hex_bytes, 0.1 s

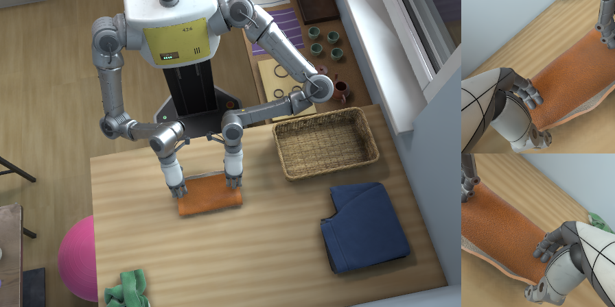R -247 1494 489, 1 100 4, 23 3 -97, 50, tips 13 18 134, 25 83 135, 6 84 135, -12 84 131. L -55 1494 521, -3 100 3, -8 -3 100, 49, tips 13 -18 134, 25 -83 135, 7 -84 135, -11 -84 131. Base. Camera 1534, -3 92 38, 100 4 0

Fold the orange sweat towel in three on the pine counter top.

80080080080080080086E8068118008008008008008008008008008008008008008008008008908027EA801800800800800800800800800800800800800
